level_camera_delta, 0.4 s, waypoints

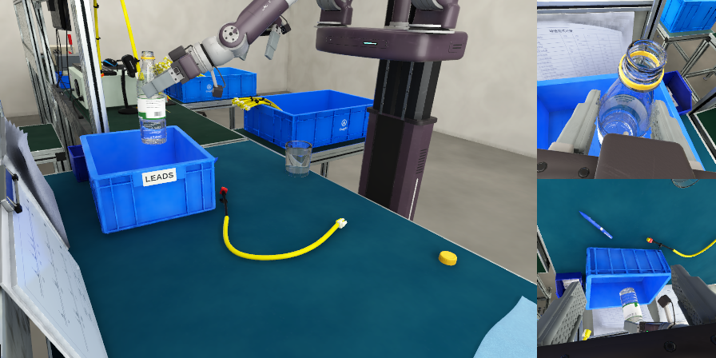R -37 93 1137, -24 86 -45, 79 -10 -61, 94. L -272 152 860, -86 49 -14, -16 0 99, 58. Camera 425, 1 40 92, 100 -3 0

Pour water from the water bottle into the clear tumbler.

R538559472475557454500 L572461501498503499487
